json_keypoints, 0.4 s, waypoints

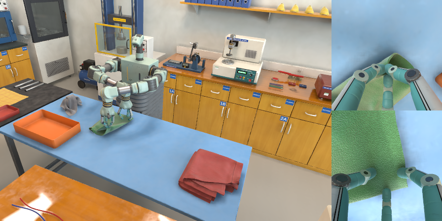R 408 119 24, 0 0 -100, -74 67 0, 44, tips 0 -30 147, 26 15 147, -26 15 146. L 633 122 75, 10 -3 -99, 96 -25 10, 0, tips 0 3 146, 3 -7 148, -13 -4 142. Base. Camera 1624 992 940, -79 -36 -50, -44 90 5
{"right": {"points": [408.0, 119.5, 144.2, 431.5, 98.0, 24.2, 384.2, 140.9, 24.2], "thumb": [0.0, -30.2, 146.6], "index": [25.8, 15.1, 146.8], "middle": [-25.8, 14.7, 146.5]}, "left": {"points": [621.6, 126.2, 194.4, 642.7, 119.5, 76.0, 623.5, 124.6, 74.0], "thumb": [0.0, 3.0, 146.0], "index": [3.2, -6.6, 147.6], "middle": [-12.5, -4.1, 141.7]}, "base": [0.0, 0.0, 0.000]}

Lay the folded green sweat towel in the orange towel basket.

{"right": {"points": [407.6, 119.7, 139.0, 431.0, 98.3, 19.0, 383.9, 141.0, 19.1], "thumb": [0.0, -30.3, 146.5], "index": [25.9, 15.1, 146.7], "middle": [-25.9, 14.8, 146.4]}, "left": {"points": [621.8, 126.2, 194.2, 663.2, 114.1, 78.0, 603.5, 129.9, 71.7], "thumb": [0.0, -28.2, 120.5], "index": [-34.5, 19.3, 104.8], "middle": [17.6, 9.9, 118.7]}, "base": [0.0, 0.1, 0.000]}
